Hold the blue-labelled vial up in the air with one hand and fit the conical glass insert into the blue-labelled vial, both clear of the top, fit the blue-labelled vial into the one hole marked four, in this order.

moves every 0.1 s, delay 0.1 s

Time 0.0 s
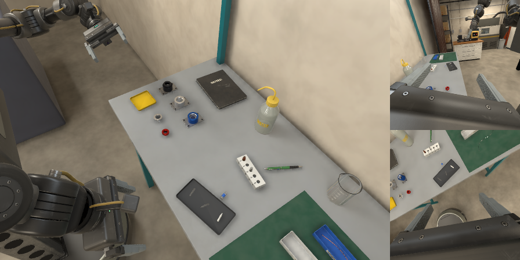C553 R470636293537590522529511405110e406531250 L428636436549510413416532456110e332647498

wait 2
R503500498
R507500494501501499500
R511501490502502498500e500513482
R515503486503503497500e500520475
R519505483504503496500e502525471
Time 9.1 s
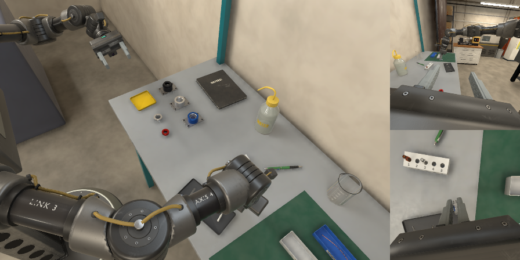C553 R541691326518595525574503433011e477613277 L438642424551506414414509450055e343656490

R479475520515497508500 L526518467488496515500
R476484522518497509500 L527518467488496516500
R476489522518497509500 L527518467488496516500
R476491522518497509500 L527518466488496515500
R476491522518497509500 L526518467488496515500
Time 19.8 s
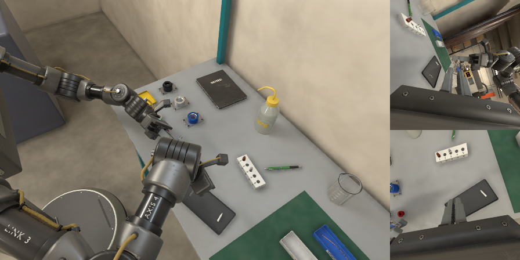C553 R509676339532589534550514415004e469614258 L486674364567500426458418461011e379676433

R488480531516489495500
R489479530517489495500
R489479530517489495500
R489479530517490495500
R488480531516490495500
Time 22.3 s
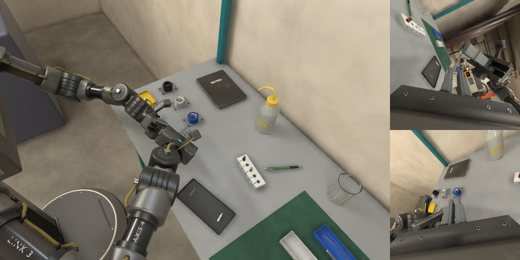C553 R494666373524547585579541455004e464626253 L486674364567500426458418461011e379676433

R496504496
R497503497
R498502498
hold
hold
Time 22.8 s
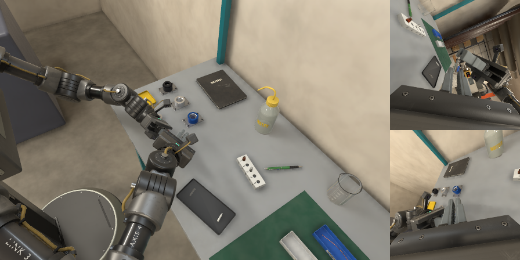C553 R492668372524547585579541455004e463627251 L486674365567500426458418461011e379676433

hold
R499500500500500500522
hold
hold
hold
hold
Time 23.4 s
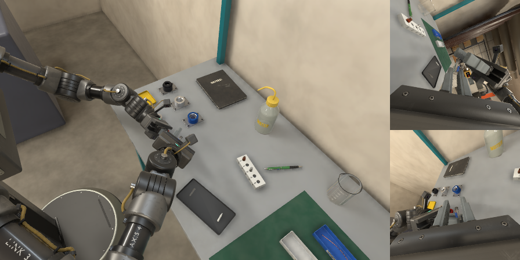C553 R492668372524547585579541455026e463627251 L486674365567500426458418461011e379676433

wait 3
R500498500497500500500 L500500500502500497500
R500495500493501500500 L500500500507500493500
R499493500490503500500 L500499500510500489500
R498493499488504501500 L499499500512500486500
R497493498487504501500 L499500500513500485500
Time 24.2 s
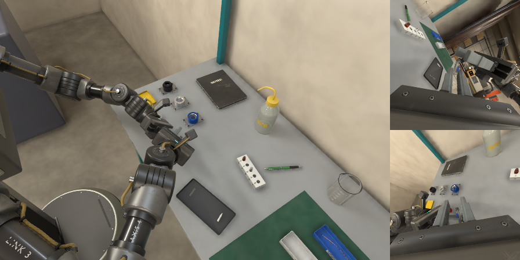C553 R492666372526557578577536448026e466623255 L486674364567500426447430452011e379675435

R496493497487503501500 L500500500515500484500
R496495496486503501500 L500499500515500484500
R495497496485504501500 L500499500515500483500
R494498495485504501500 L500500500515500483500
R493499495485504501500 L500500500515500484500
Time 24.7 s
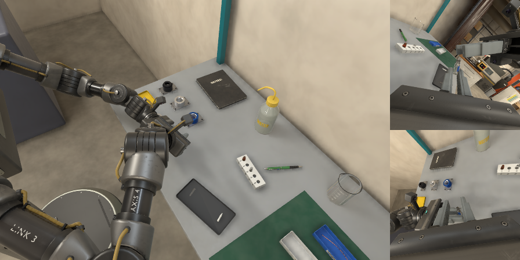C553 R490663370530572562574524437026e473615266 L486674364567500426432460438011e380673439

R494501495485504501500e513476533 L500500500514500485500
R494504496485504501500e512473533 L500499500513500485500e501497503
R495506496486503501500e510474533 L500499500512500487500
R496508497486503501500e508477533 L500500500510500489500
R498508498488503500500e506479530 L500499500507500492500
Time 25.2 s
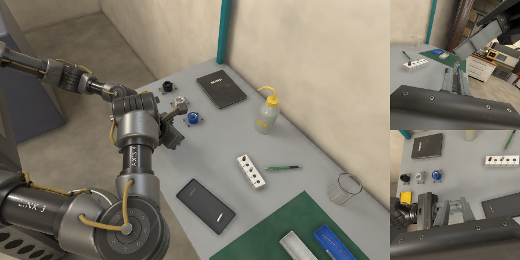C553 R487665367532587539569507428026e478603282 L487674364567500426426496433011e381670441

R499508500491503500500e504484524
R499508499494502500500e502490515 L499501500
R500506500e500491509
R500504500499500500500
hold
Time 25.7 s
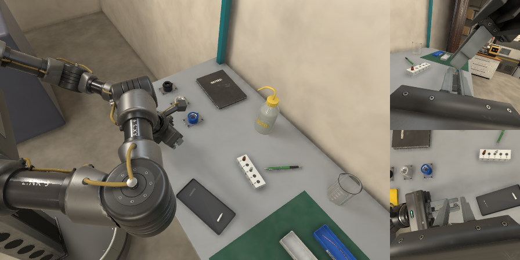C553 R487669367533590530567500426026e479598289 L487674364567500426426500433011e381671441

hold
hold
R500500500500500500483
hold
hold
hold
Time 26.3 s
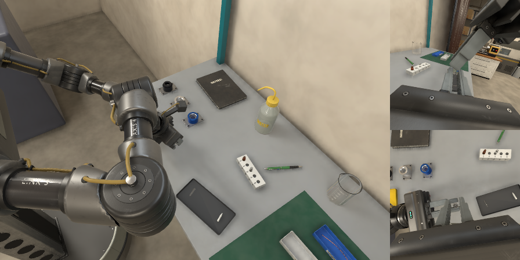C553 R487669367533590529567500426012e479598289 L487674364567500426426500433011e381671441

R499499500500500500497
hold
R500500501500500500497
R500500501
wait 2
L500500500500500500529
hold
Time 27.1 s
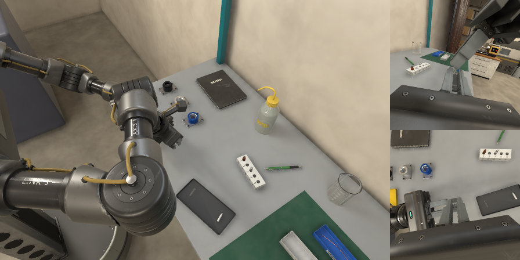C553 R487669367533590529567500426011e479598290 L487674364567500426426500433011e381671441

L500500500
hold
hold
hold
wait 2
R501499498
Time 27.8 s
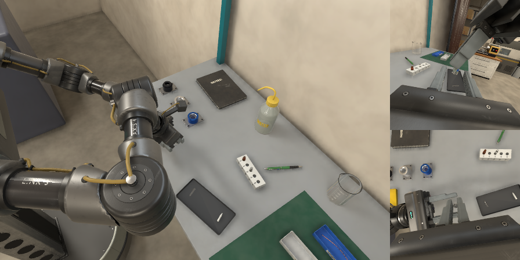C553 R487669367533590529567500426011e479598290 L487674364567500426426500433040e381671441

R504499494e499497491
R511498488e497493485
R520497481500502500500e495493479
R529500480500507500500e496499482
R535504485500513500500e499503495
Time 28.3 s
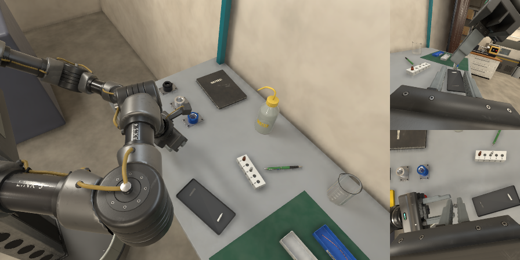C553 R493668361533590529565500424011e478596282 L487674364567500426426500433040e381671441

R538508491500518500500e502504507
R538510495500520500500e503504512
R536510496500520500500
R536510495500520500500
R536509495500521500500
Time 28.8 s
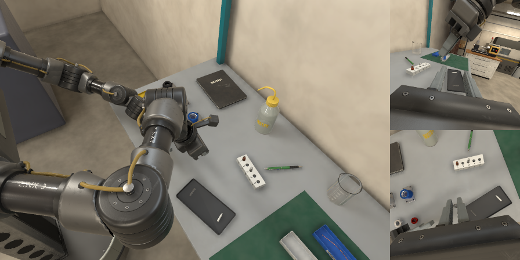C553 R514673357540590515535500406011e479598288 L487674364568500426426500432040e381670441

R537509496500521499500
R536510496500520499500
R537510496500520499500
R537510496500520499500
R536510496500520500500
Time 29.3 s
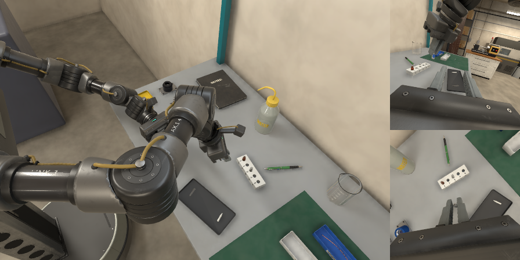C553 R533678355544590500500500400011e481602300 L487674364568500426426500432040e381670441

R536511496499520500500
R537511496499521500500
R534515496500518499500
R529520497500514499500
R522525497500509499500
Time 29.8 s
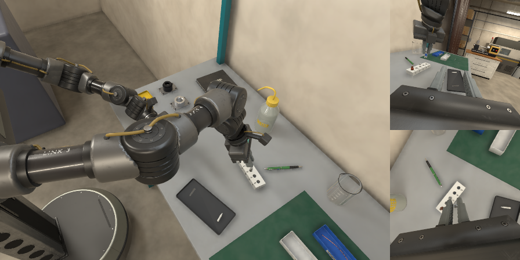C553 R549684352541590487470500405011e479609322 L487674365568500426426500432040e381670441

R513525499
R507521499
R504516500
R502509501
hold
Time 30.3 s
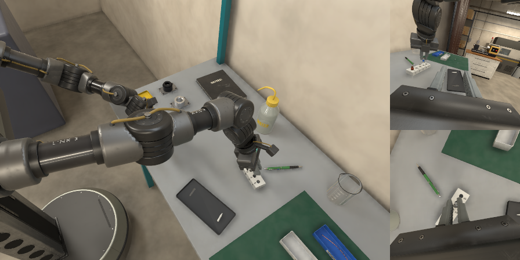C553 R555695351541590485465500406011e475617333 L487674364567500426426500433040e381670441

hold
R500500500
hold
hold
R500501500499500500500
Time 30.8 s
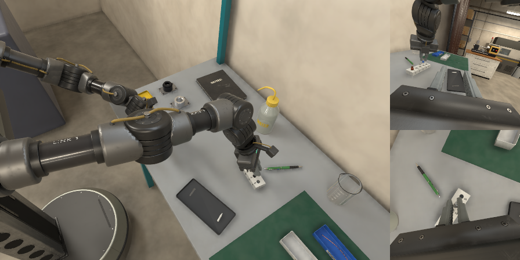C553 R555695351541590485465500406011e475617333 L487674364567500426426500433040e381670441

R500503500
R499506499498500501500
R500505499498501501500
R500504501 Le501500501
R501504500499500500500
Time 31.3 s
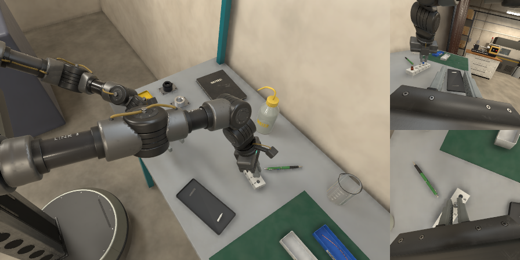C553 R555698351540590483464498407011e472623341 L486674364567500426426500433040e382672442

R500504500
R499509499
R500508500e501503499
R500506501e501501498
R500504500e501500497
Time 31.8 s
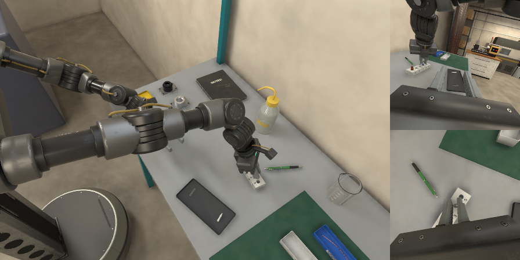C553 R555701351540590482465497406011e471624342 L487674364567500426426500433040e381670441

R500502500e501499498
R500501499e501499499
Re501499499
hold
hold
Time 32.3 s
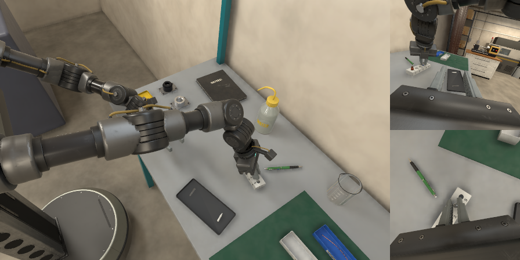C553 R555702351540590482465497406011e471624341 L487674364567500426426500433040e381670441

hold
R500500500500500500508
hold
hold
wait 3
R500497500
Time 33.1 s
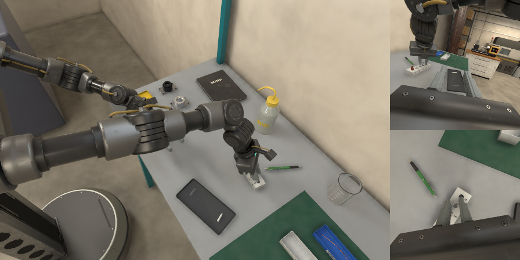C553 R555702351540590482465497406019e471624341 L487674364567500426426500433040e381670441

R500492500
R498483499
R495472498
R489463497501500500500
R481459495502500500500
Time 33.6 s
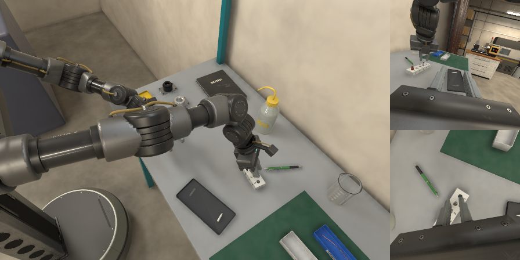C553 R553692351540590482465497407019e477610331 L487674364567500426426500433040e381670441

R477460495502500500500
R481469495502500500500
R487481497
R494492498
hold
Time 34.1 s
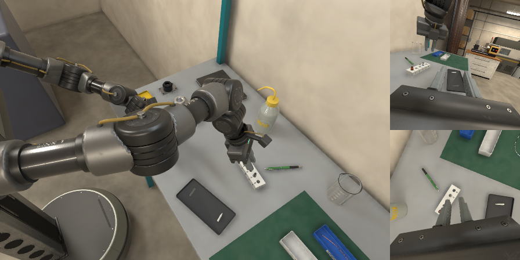C553 R545678349541590485465500406019e480597316 L487674364567500426426500433040e381670441

hold
hold
hold
hold
hold
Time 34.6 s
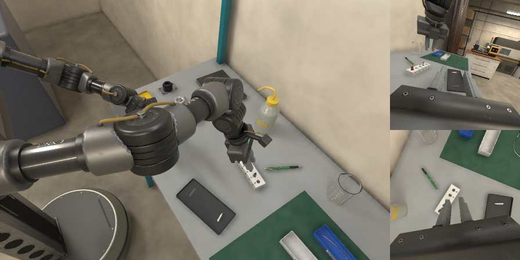C553 R545678349541590485465500406019e480597316 L487674364567500426426500433040e381670441

hold
hold
hold
hold
hold
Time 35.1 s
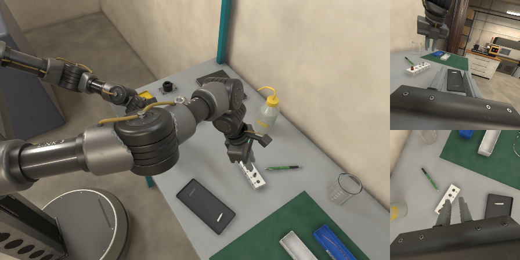C553 R545678349541590485465500406019e479597316 L487674364567500426426500433040e382670441

done
